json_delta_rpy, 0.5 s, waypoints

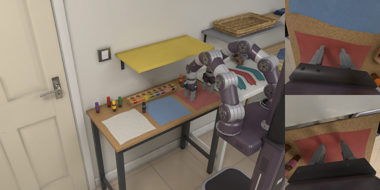R 494 -111 27, 0 0 -100, -100 0 0, 51. L 495 70 27, -1 0 -100, 100 -1 -1, 50. Base. Camera -598 1159 1027, 71 -45 -54, -55 -84 -2

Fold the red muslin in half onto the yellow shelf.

{"right": {"position": {"x": 3.0, "y": -0.5, "z": -8.0}, "rotation": {"roll": 0.0, "pitch": -0.2, "yaw": 0.0}}, "left": {"position": {"x": 2.5, "y": -0.2, "z": -7.7}, "rotation": {"roll": 0.0, "pitch": -0.2, "yaw": 0.0}}, "base": {"forward": -0.1, "left": 0.0, "turn_left": 0.0}}
